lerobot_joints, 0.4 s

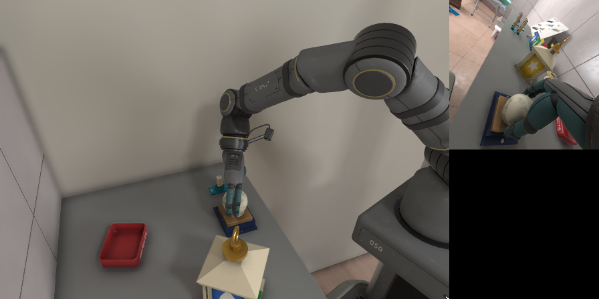R joints 32 43 -38 94 -119 -79 41, 339 -302 62, 0 0 -100, 71 71 0, 65, tips 12 0 105, 18 78 106, 3 78 105. Torso joints 518. Base. Camera 672 115 580, -48 -66 -58, -81 59 -1
{"j1.pos": 32.1, "j2.pos": 43.3, "j3.pos": -37.8, "j4.pos": 94.0, "j5.pos": -119.3, "j6.pos": -79.2, "j7.pos": 41.3, "grip.pos": 81, "thumb_x.pos": 12.4, "thumb_y.pos": -0.1, "thumb_z.pos": 104.5, "index_x.pos": 18.0, "index_y.pos": 77.8, "index_z.pos": 105.6, "middle_x.pos": 3.2, "middle_y.pos": 77.9, "middle_z.pos": 105.4, "t1.pos": 517.7, "forward.pos": 0.0, "left.pos": 0.0, "turn_left.pos": 0.0}

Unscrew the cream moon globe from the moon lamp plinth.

{"j1.pos": 18.6, "j2.pos": 26.3, "j3.pos": -44.1, "j4.pos": 122.3, "j5.pos": -95.0, "j6.pos": -41.6, "j7.pos": 68.2, "grip.pos": 81, "thumb_x.pos": 12.5, "thumb_y.pos": 0.1, "thumb_z.pos": 104.5, "index_x.pos": 18.0, "index_y.pos": 77.8, "index_z.pos": 105.5, "middle_x.pos": 3.3, "middle_y.pos": 77.4, "middle_z.pos": 105.4, "t1.pos": 517.7, "forward.pos": 0.2, "left.pos": 0.0, "turn_left.pos": 0.0}
